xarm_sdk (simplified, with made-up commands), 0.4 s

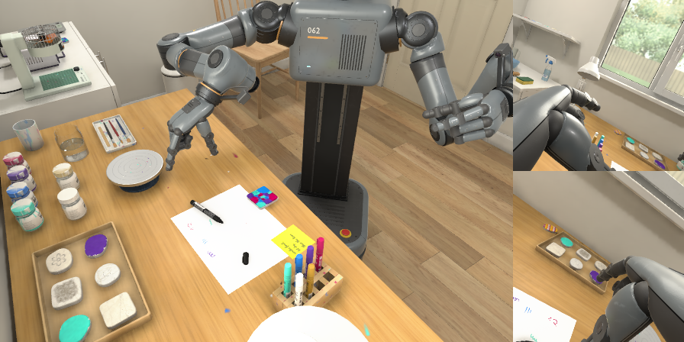R 602 -284 184, 14 -3 -99, 71 -69 12, 71, tips 17 -13 122, 29 105 124, 6 44 75, -13 40 67. L 571 217 317, 11 -92 -38, -97 -1 -25, 71, tips 17 13 122, 29 -105 124, 6 -44 75, -13 -40 67. Camera 1234 50 708, -74 -21 -64, -24 97 -3
right.set_servo_cartesian([601.9, -284.5, 183.8, 173.2, -4.4, 46.1])
right.set_gripper_position(628)
right.move_thumb(16.9, -13.0, 121.9)
right.move_index(29.0, 104.9, 123.5)
right.move_middle(5.6, 44.1, 75.2)
right.move_ring(-13.1, 40.0, 66.7)
left.set_servo_cartesian([571.3, 217.2, 316.9, -147.4, -62.9, -118.9])
left.set_gripper_position(628)
left.move_thumb(16.8, 13.0, 121.8)
left.move_index(29.0, -104.9, 123.5)
left.move_middle(5.6, -44.1, 75.3)
left.move_ring(-13.1, -40.2, 67.3)

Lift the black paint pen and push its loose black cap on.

right.set_servo_cartesian([587.4, -292.7, 168.0, 179.1, -1.7, 40.1])
right.move_thumb(16.8, -12.7, 121.9)
right.move_index(29.1, 104.9, 123.5)
right.move_middle(5.6, 44.1, 75.1)
right.move_ring(-12.9, 39.9, 66.4)
left.set_servo_cartesian([571.1, 217.3, 317.0, -147.4, -63.0, -118.9])
left.move_thumb(16.8, 12.6, 122.0)
left.move_index(29.1, -104.9, 123.5)
left.move_middle(5.6, -44.0, 75.1)
left.move_ring(-12.9, -40.2, 67.2)
